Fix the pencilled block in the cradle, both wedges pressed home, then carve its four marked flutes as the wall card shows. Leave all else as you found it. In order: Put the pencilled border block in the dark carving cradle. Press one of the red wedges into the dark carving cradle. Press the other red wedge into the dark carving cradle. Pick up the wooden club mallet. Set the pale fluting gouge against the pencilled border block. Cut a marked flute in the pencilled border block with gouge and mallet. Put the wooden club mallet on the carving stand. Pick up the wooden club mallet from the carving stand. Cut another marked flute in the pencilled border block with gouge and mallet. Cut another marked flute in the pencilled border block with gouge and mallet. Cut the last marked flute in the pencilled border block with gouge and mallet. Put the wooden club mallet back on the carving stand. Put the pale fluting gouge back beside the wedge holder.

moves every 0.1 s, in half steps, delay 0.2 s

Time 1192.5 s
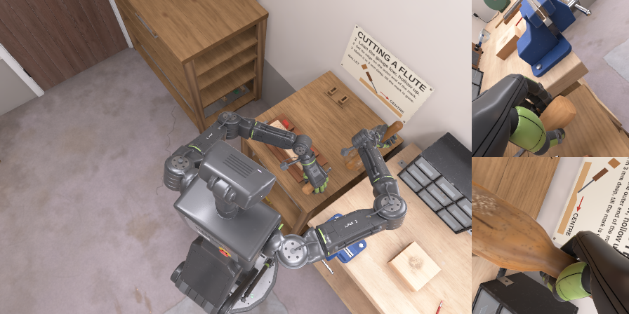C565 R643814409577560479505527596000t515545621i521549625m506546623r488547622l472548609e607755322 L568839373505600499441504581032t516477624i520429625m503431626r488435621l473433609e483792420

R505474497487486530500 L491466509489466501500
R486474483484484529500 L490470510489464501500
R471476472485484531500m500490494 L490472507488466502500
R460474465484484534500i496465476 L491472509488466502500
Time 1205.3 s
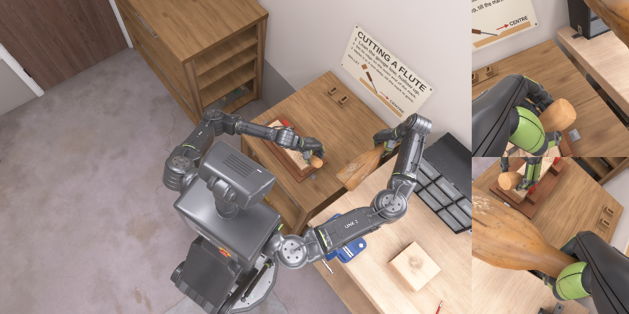C565 R629801391520592466441540571000t515545621i522548625m505543622r488547622l473547608e606752324 L572827396522593470416503446032t510478624i520431625m504431625r487434622l473433609e469797424

L497488499496496502500
L497484499491496505500
L496488500490494507500
L496492500490494507500
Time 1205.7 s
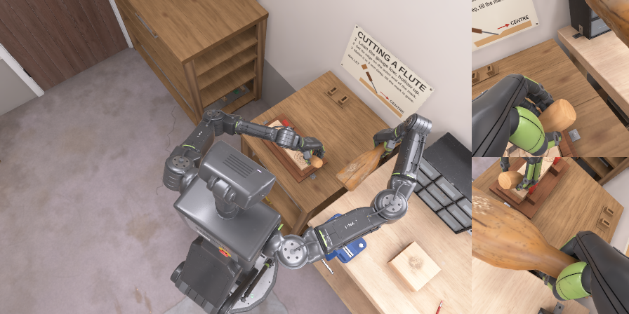C565 R630801391520592466441540571000t515545621i522548625m505543622r488547622l473547608e606752324 L572827396522593470417502445032t509478624i521431625m505431626r488433622l473433609e469796424

L497492499492494507500
L496494500494496506500
L495500498495498503500
L496504500t502464487i500519494m500512495r501506498
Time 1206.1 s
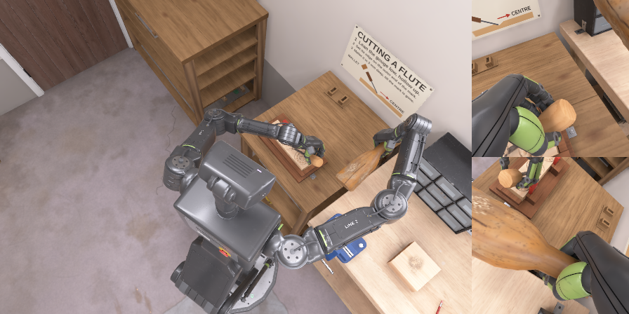C565 R630801391520592466441540571000t515545621i522548625m505543622r488547622l473547608e606752324 L572825396519591464419493441032t509478624i521431625m505431626r488433622l473433609e471795424

hold
L497498499
hold
hold
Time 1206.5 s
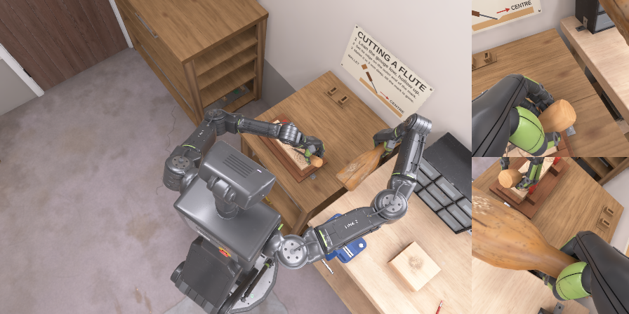C565 R629801391520592466441540571000t515545621i522548625m505543622r488547622l473547608e606752324 L572826396518591462420491441032t508478624i521431625m505431625r488432622l473433609e471795424

hold
hold
L495496503
hold
L495498503
